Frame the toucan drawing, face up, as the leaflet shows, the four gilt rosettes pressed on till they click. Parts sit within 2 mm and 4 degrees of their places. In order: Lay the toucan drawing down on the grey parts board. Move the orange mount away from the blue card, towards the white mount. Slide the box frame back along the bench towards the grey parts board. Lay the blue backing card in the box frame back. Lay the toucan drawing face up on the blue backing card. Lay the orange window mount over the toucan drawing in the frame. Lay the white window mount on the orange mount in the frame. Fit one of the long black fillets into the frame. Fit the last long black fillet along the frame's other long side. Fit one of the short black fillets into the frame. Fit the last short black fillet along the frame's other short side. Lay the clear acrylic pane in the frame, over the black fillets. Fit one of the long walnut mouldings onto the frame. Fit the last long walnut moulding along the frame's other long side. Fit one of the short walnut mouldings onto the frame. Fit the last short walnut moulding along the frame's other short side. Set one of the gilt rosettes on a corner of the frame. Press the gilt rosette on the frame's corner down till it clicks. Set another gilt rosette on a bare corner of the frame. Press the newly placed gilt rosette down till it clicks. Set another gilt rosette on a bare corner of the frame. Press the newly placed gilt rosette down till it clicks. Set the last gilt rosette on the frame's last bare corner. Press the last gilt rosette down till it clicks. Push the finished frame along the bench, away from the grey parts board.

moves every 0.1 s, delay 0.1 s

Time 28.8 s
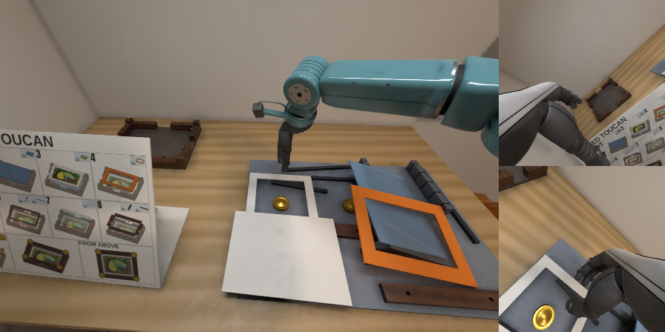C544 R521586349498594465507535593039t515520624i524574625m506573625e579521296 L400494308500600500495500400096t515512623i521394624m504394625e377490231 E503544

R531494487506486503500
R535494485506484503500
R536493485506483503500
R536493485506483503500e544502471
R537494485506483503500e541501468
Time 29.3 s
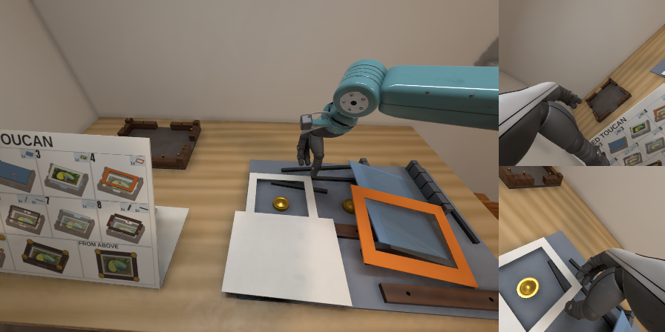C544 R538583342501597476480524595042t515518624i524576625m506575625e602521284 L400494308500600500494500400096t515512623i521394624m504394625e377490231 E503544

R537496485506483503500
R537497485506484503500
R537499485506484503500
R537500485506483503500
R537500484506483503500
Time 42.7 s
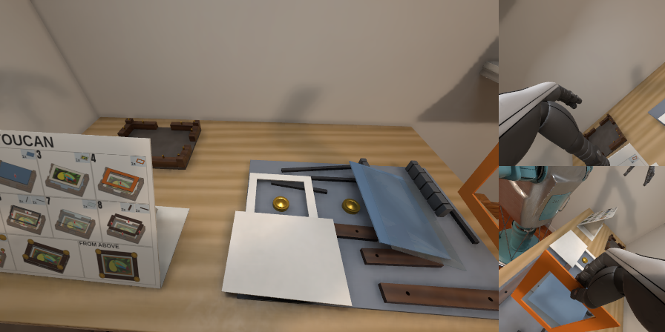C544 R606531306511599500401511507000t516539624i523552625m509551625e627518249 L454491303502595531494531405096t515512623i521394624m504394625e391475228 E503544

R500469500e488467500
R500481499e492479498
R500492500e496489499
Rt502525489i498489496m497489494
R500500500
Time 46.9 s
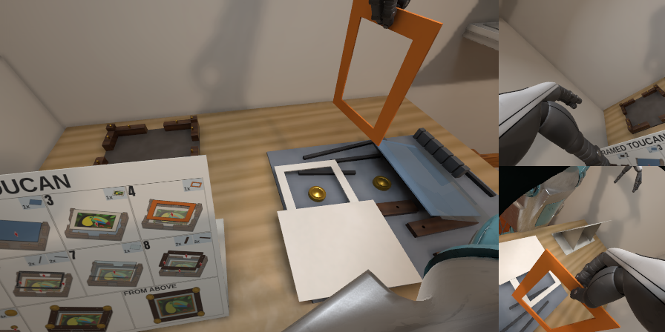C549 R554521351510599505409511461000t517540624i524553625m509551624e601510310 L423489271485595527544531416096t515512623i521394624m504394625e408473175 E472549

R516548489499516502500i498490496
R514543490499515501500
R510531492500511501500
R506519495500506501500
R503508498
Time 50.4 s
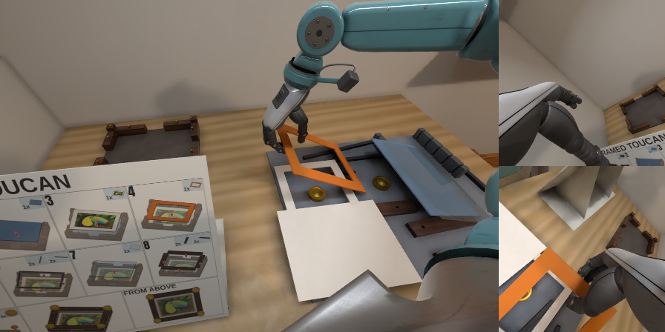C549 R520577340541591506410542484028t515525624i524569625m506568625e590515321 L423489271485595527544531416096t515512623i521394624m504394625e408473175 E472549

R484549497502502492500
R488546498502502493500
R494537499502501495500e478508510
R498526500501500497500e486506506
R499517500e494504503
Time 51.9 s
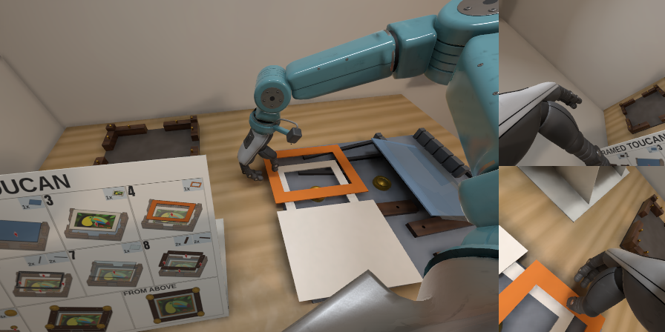C549 R508598338546588507412547487028t515525624i524569625m506568625e572519330 L423489271485595527544531416096t515512623i521394624m504394625e408473175 E472549

R506478500
R507481501499500502500
R506486501
R504491501
hold
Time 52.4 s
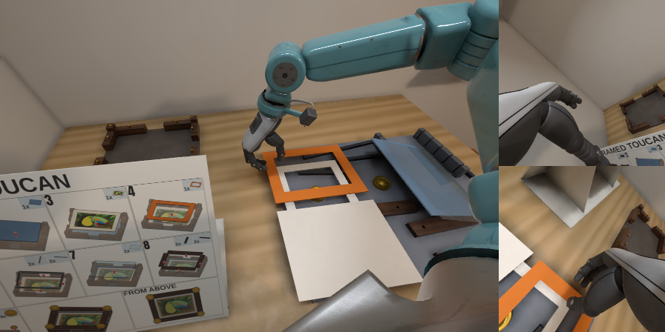C549 R511589338543590506411543487028t515525624i524569625m506568625e579517327 L423489271485595527544531416096t515512623i521394624m504394625e408473175 E472549

hold
R500500500
hold
R499500500t500498500i500502500m500503500
R493498503500500502500t500496500i500503500m500504500e494496502
R484495506500500504500
R470491510499500507500
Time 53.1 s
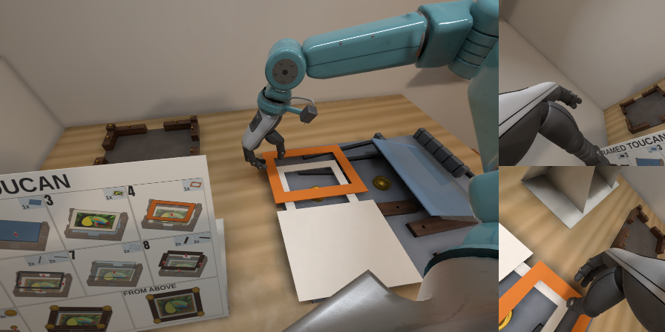C549 R509588339541591506410542487033t515523624i524571625m506571625e577516327 L423489271485595527544531416096t515512623i521394624m504394625e408473175 E472549

R459489513498499510500
R454490516498499511500
R453493517499499512500
R452498516499500512500e470507507
R452502516499500512500
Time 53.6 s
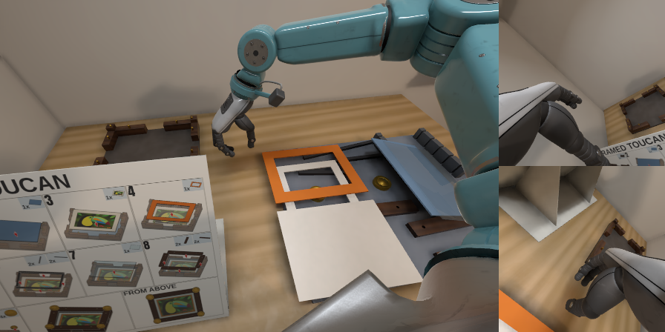C549 R486583346524597504404524485035t515521624i524572626m506572625e563518331 L423489271485595527544531416096t515512623i521394624m504394625e408473175 E472549

R453508516499499512500
R456514516499499512500
R461517514499499510500
R468517511499500509500
R478513507499500507500
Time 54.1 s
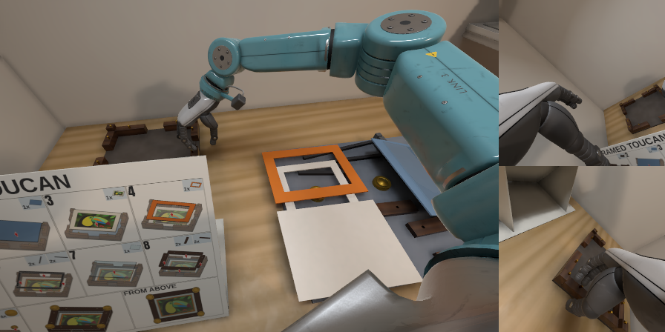C549 R464589353507600501402507483035t515521624i524572626m506572625e549527333 L423489271485595527544531416096t515512623i521394624m504394625e408473175 E472549

R487509505500500504500
R494504503
R498501501
hold
hold
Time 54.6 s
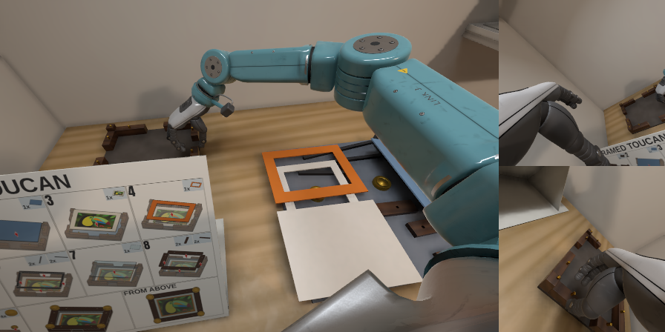C549 R457593356500600500401500483035t515521624i524572626m506572625e544533333 L423489271485595527544531416096t515512623i521394624m504394625e408473175 E472549

hold
hold
R500508500
R500516500e499505500
R500519500500500501500e498507500
R499516500
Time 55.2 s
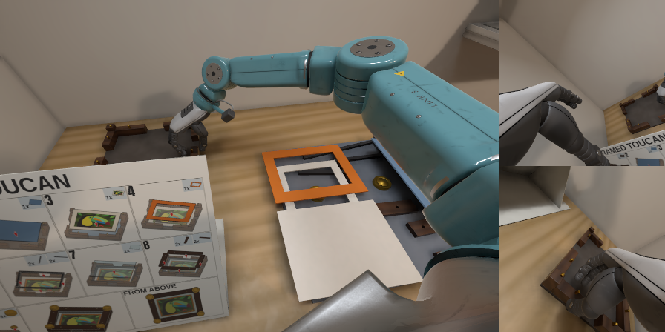C549 R457598356500600500401500483035t515521624i524572626m506572625e544534333 L423489271485595527544531416096t515512623i521394624m504394625e408473175 E472549

R500512500
R500509499
R500504500
R500502500
hold
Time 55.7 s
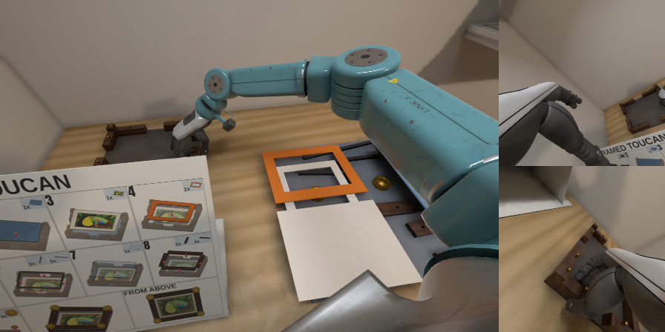C549 R457602356499600500401499483035t515521624i524572626m506572625e543537333 L423489271485595527544531416096t515512623i521394624m504394625e408473175 E472549

hold
Rt500504500i499497500m500497500
Rt500506500i499494500m500495500
hold
Rt500505500i500494500m500495500
Rt500504500i500494500m500495500
Rt500504500i500495500m500495500
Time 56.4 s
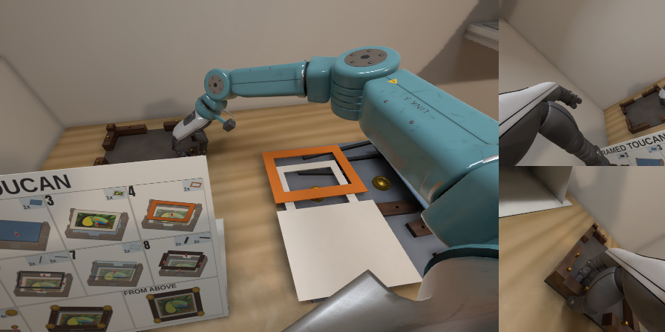C549 R457602356499600500401499483023t515528624i523565626m506566625e543537333 L423489271485595527544531416096t515512623i521394624m504394625e408473175 E472549

Rt500504500i500499500m500495500
R500500500t500501500i500498500m500499500
Rt500508497i500494498m500497498
Rt501515495i499490497m500494497
Rt502520493i498489496m500491496
R503500500
R505500500i498489497
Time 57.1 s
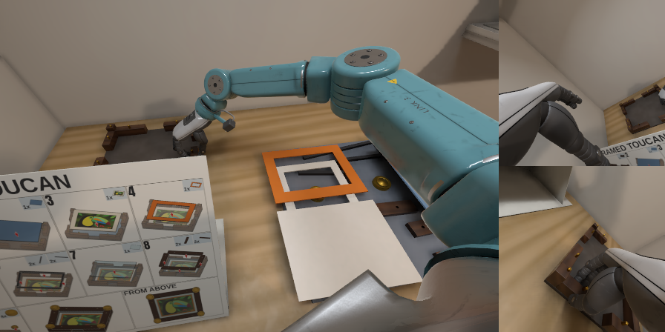C549 R457602356499600500401499483017t516531624i524562626m507563625e543537333 L423489271485595527544531416096t515512623i521394624m504394625e408473175 E472549

R507499500
R507499499i499488496
R505500500
hold
hold
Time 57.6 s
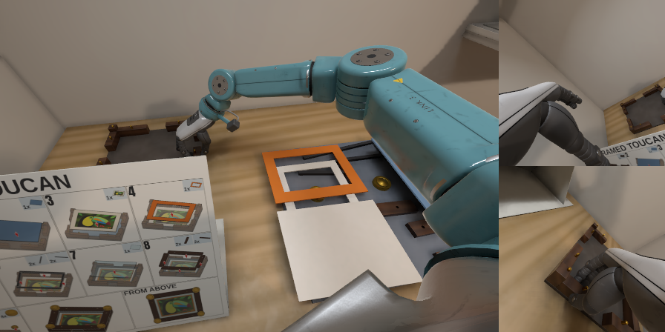C549 R459602356499600500401499483017t516531624i524562626m507563625e546537333 L423489271485595527544531416096t515512623i521394624m504394625e408473175 E472549

R505500500
R511500499
R519500499
R525500499
R529500499
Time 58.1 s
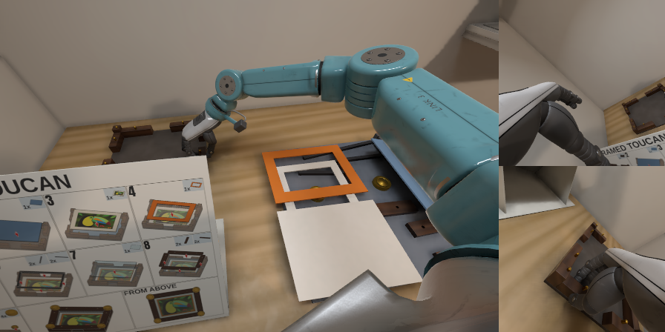C549 R466602355499600500401499483016t515531624i525562626m507563625e552537334 L423489271486595527544531416096t515512623i521394624m504394625e408473175 E472549

R530500499
R529500499e526495498
R529500499
R529500499
R529500499
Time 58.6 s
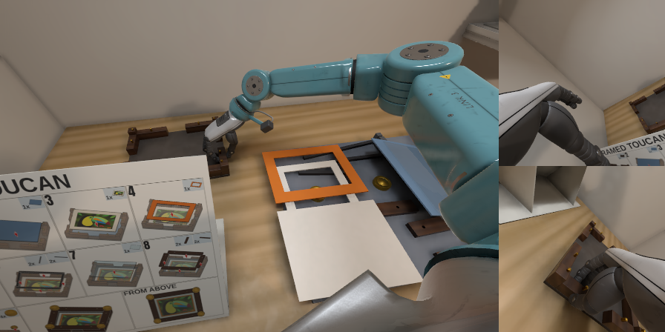C549 R481602355499600500401499483016t515531624i525562626m507563625e567535332 L423489271486595527544531416096t515512623i521394624m504394625e408473175 E472549

R529500499
R528500499t504518494m499490496
R525500499
R521500499
R514500499
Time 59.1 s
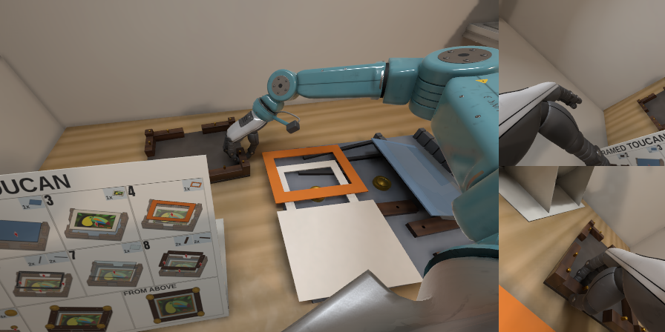C549 R494602354499600500401499483016t515531624i525562625m507563625e578536329 L423489271486595527544531416096t515512623i521394624m504394625e408473175 E472549

R509500499
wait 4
Rt503509497i498494498m499495498
Rt500501500i500499500m500499500
Rt500499500i500501500m500501500
Rt500498500i500502500m500502500
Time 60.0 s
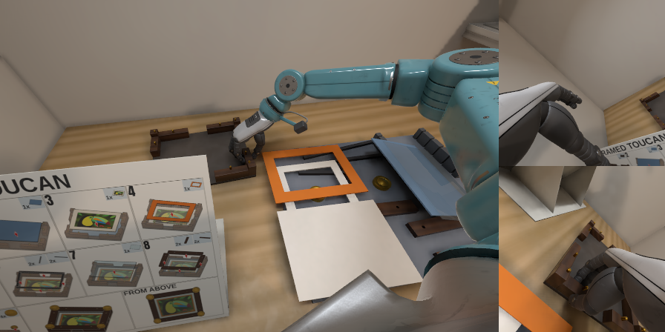C549 R496602354499600500401499483018t515530624i525563626m507564625e580536328 L423489271485595527544531416096t515512623i521394624m504394625e408473175 E472549

Rt500498500i500502500m500502500
Rt500497500i500502500m500502500
R500500500500499500500t500495500i500507499m500506499
Rm500505499
R500500500500500500500t501496500i499505500m500503500
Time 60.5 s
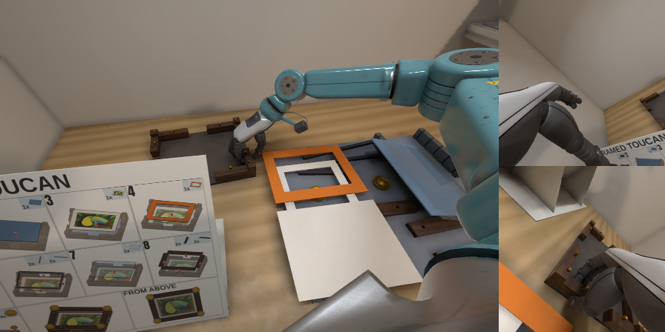C549 R496602354499600500402500482030t514525624i525570625m507570625e580536328 L423489271485595527544531416096t515512623i521394624m504394625e408473175 E472549

Ri499501500
R500497500m499500501e500495500
R500492500
R503483499500500499500
R508473498501500497500
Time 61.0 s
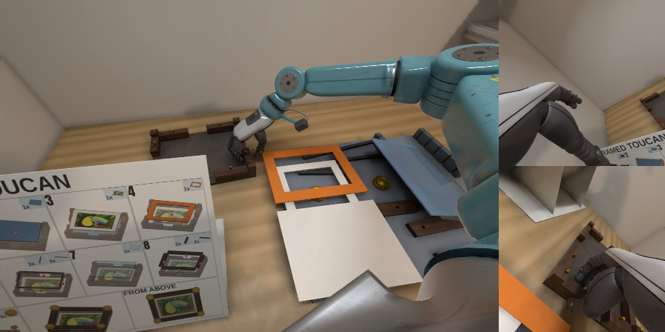C549 R497598354500600500402500483033t515523624i524571625m506571626e581533328 L423489271485595527544531416096t515512623i521394624m504394625e408473175 E472549

R513465497501500496500
R518461495501500494500
R525463494501500493500e515481491
R531469492501501492500
R538479490500501492500
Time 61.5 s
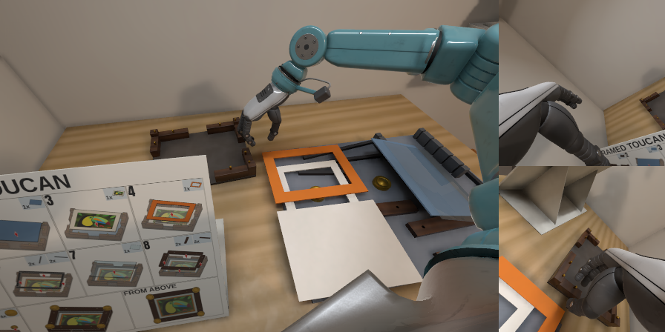C549 R506581352509600503402509483033t515523624i524571625m506571626e587526325 L423489271485595527544531416096t515512623i521394624m504394625e408473175 E472549

R543489489500500491500
R547496488501500491500
R549499488501500492500
R550501488501500492500
R550501488501500491500
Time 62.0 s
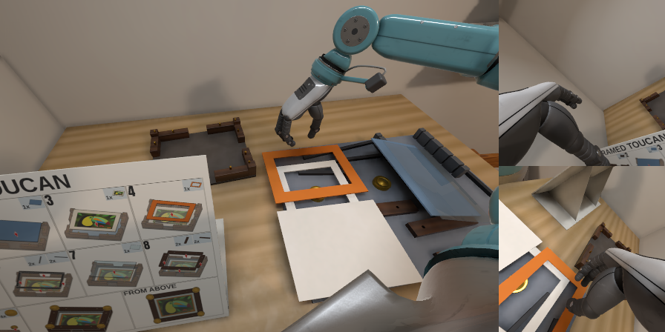C549 R534577345525597505405525484033t515523624i524571625m506571626e604527312 L423489271486595527544531416096t515512623i521394624m504394625e408473175 E472549

R549501487501500491500
R549501487501500491500
R550501488501501491500
R550501488501501491500
R550503488501500491500
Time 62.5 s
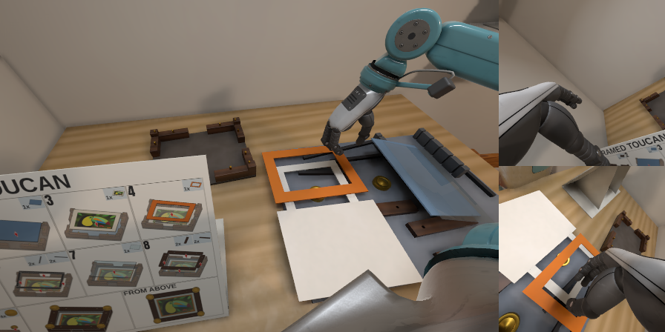C549 R558577339538592507409538486033t515523624i524571625m506571626e614532301 L423489271486595527544531416096t515512623i521394624m504394625e408473175 E472549

R549507488501500492500e514517469
R545509489500500492500e512517473
R538511490500500493500
R529510493501500494500
R520507495501500496500
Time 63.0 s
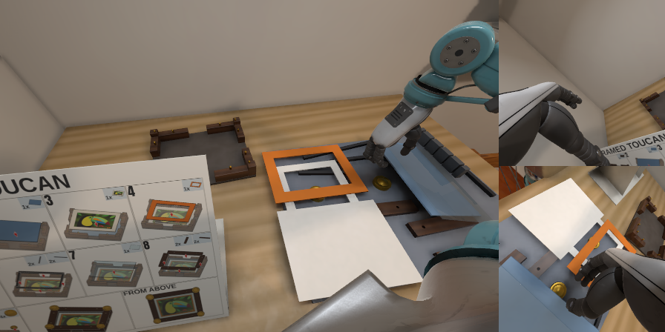C549 R581581333549587508414550487033t515523624i524571625m506571626e622540285 L423489271486595527544531416096t515512623i521394624m504394625e408473175 E472549

R511504497
hold
hold
hold
R500502500500500498500t500504501i500496501m500495500
R500506500500500495500
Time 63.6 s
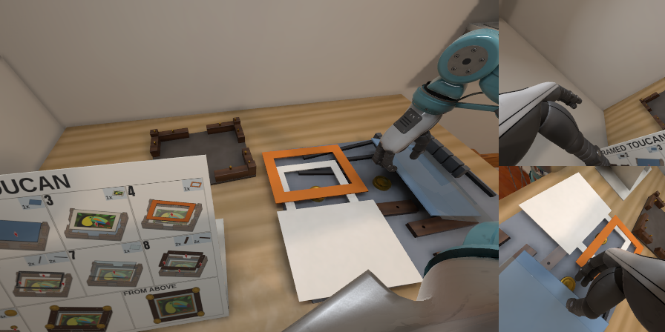C549 R585582332552585509416552487033t515523624i524571625m506571626e624542281 L423489271485595527544531416096t515512623i521394624m504394625e408473175 E472549

R499510500501500492500t500504500i500495500m500494500
R498514500502500489500i500498499m500499499
R498516500502500488500t500507499i500495499m500496499
R499515500502500489500t500502500i500498500m500499500
R503512500502500491500t500504499i500498500m500498500
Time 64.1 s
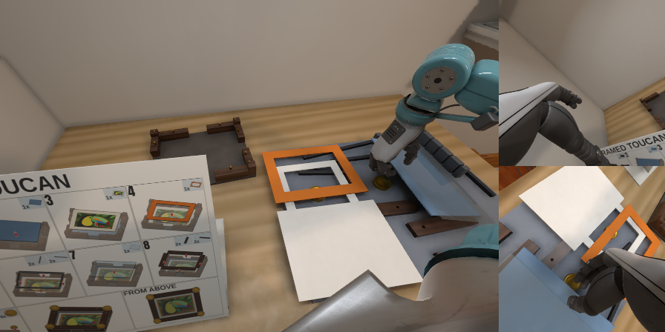C549 R585588332566575510426567488020t516529624i524564625m506565625e622539286 L423489271485595527544531416096t515512623i521394624m504394625e408473175 E472549

R506508500501499493500t501510497i499495499m500494498
R508505501501500495500t500499500i500501500m501500500
R509503501501500496500t499497501
R509503501501500496500
R509503501500500497500m500502501
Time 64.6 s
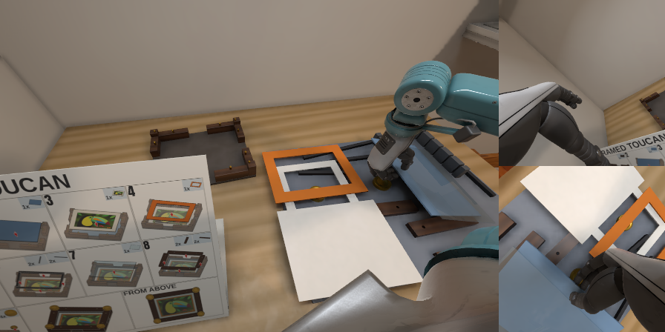C549 R589591333574566512434575490017t515531624i524564625m507563625e622538286 L423489271485595527544531416096t515512623i521394624m504394625e408473175 E472549

R506500501500500498500
R503496501
R501496500
hold
hold
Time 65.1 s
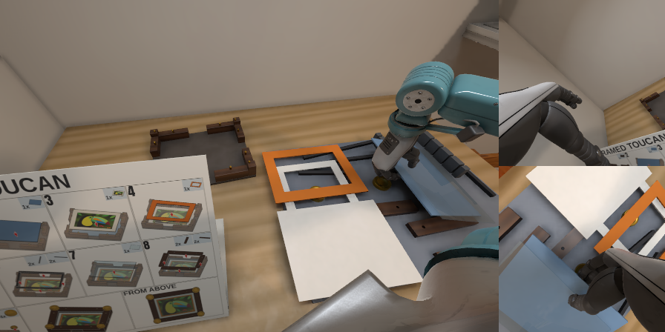C549 R592591333575565512436576490020t515530624i524565625m507565626e622538286 L423489271485595527544531416096t515512623i521394624m504394625e408473175 E472549

hold
R499499500t500505500i500495500m500494500
R499499500500500499500
R499499500t500505500i500495500m500494499
R499499500500500499500t500504500i500502500m500501499
R498499500500500499500t500504500i500503500
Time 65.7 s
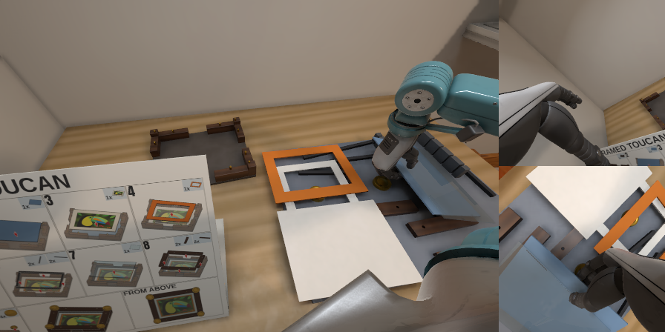C549 R591591333576564512437577490011t515534624i524561625m507560626e622538286 L423489271485595527544531416096t515512623i521394624m504394625e408473175 E472549

Rt500504500
R500498500t500504500
R500496500t500504500
R495493499500500502500t500504500
R489491498500500505500t500501499i500498499m499498499
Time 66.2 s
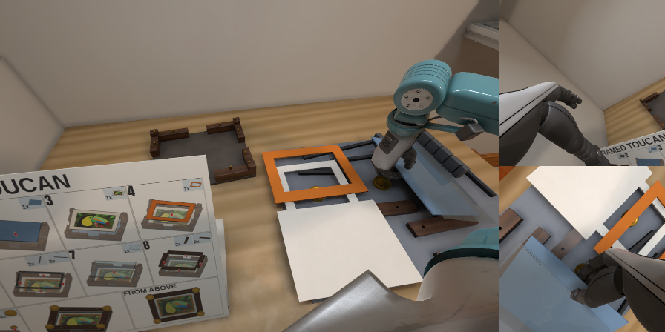C549 R591589333576563512437577490008t515540624i524564626m507563626e622538287 L423489271485595527544531416096t515512623i521394624m504394625e408473175 E472549

R486490498499500506500t501508497i499494499m499495498
R486489498499500505500t502516493i499490497m499490496
R485489498499500504500t502522490i498488496m499488495
R484489497499500504500t502518491
R484490497i498490496
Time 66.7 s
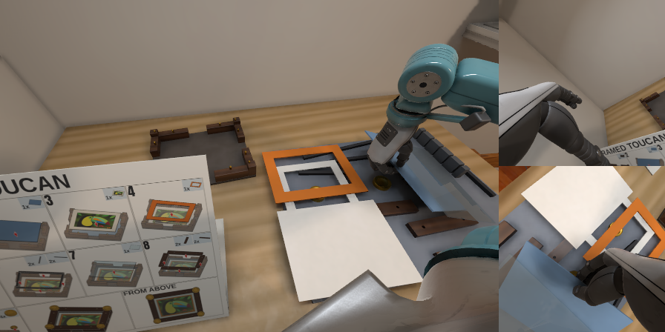C549 R583584332570570512431571489000t516547622i523560625m506559624e621537290 L423489271485595527544531416096t515512623i521394624m504394625e408473175 E472549

R483490497m500490496
R483490498500500501500
R483489498
R483489497
R483488497500500502500
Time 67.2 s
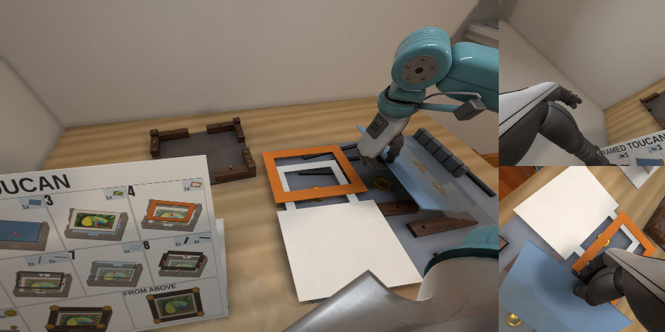C549 R574579330569572511429570489000t516547622i523559624m506559624e617534296 L423489271485595527544531416096t515512623i521394624m504394625e408473175 E472549

R485486497499500505500
R486483498499501508500
R488480498498501511500
R489479498498500513500
R493479499498500515500
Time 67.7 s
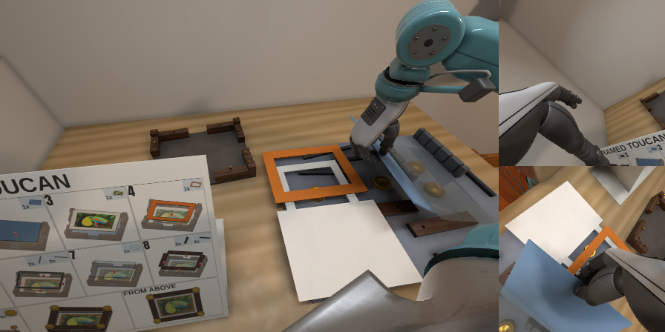C549 R567571329561579510422561488000t516546622i523559624m506559624e616533298 L423489271485595527544531416096t515512623i521394624m504394625e408473175 E472549

R497478500497500516500
R500478500497500517500
R502479500497500517500e506510489 Le500500499
R504479500497500518500
R504480501497500518500
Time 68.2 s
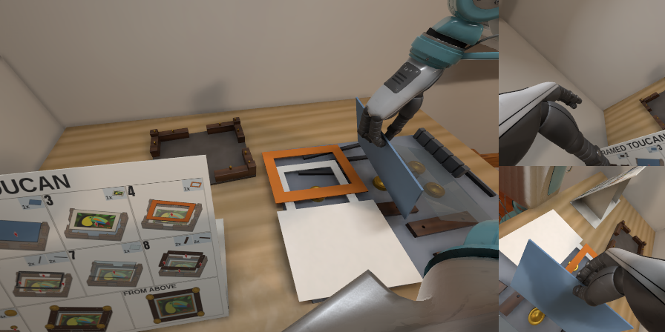C549 R564561329535594506407535485000t516546622i523559624m506558624e619535292 L423489271486595527544531416096t515512623i521394624m504394625e408473175 E472549

R503482501497500516500
R502485501498500513500
R502490500499500509500
R501494500499500505500
R500497500
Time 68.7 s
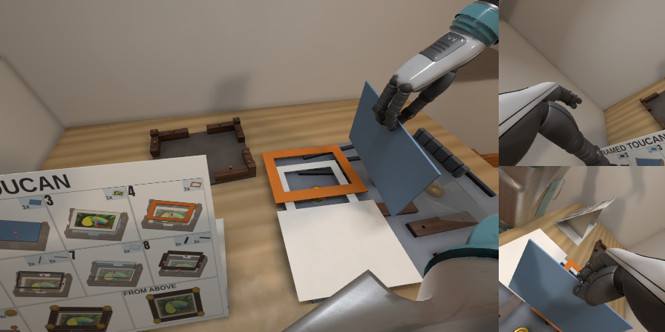C549 R565552329508600502402509484000t516546622i523559624m506558624e621539288 L423489271485595527544531416096t515512623i521394624m504394625e408473175 E472549

hold
R500500500500500500500
hold
B500500501
B501503511
